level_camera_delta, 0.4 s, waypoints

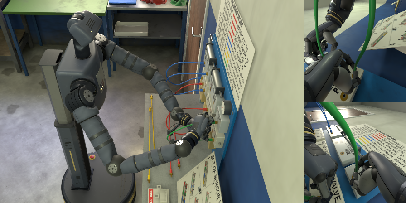R 289 1033 965, 81 40 43, -3 -71 71, 0, tips 19 38 103, 20 54 105, 7 45 63, -10 42 56, -22 41 51. L 292 1149 949, 81 40 -43, 3 71 71, 0, tips 19 -37 105, 19 -54 106, 7 -45 63, -10 -42 57, -22 -41 52. Base. Camera 2197, 1 68 73, 100 -1 0

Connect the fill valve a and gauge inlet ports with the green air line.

R510503500500501500500t500510498i501492498m500500500r500500500l500500500 L507502502500499501501t499494499i500505499m500499499r500499499l500499499 B500500501
